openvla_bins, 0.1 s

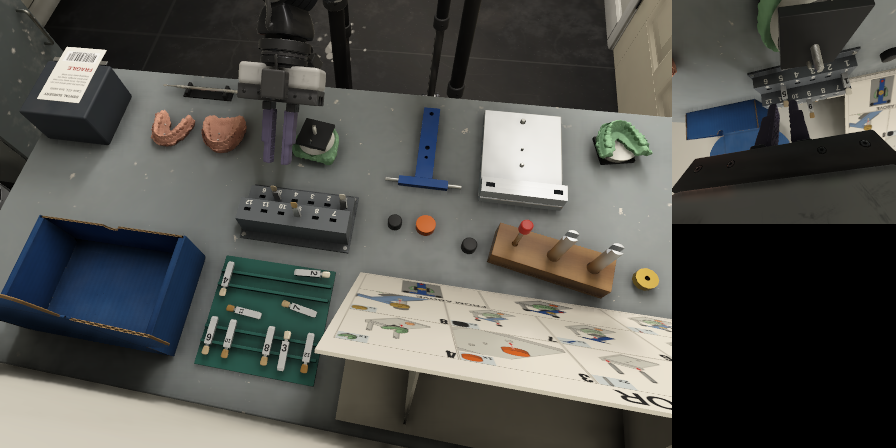R -83 -99 645, -10 96 26, 98 14 -14, 15. Base. Camera 609, -9 -42 -90

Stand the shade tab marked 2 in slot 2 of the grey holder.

129 132 125 140 129 125 127 128 128 128
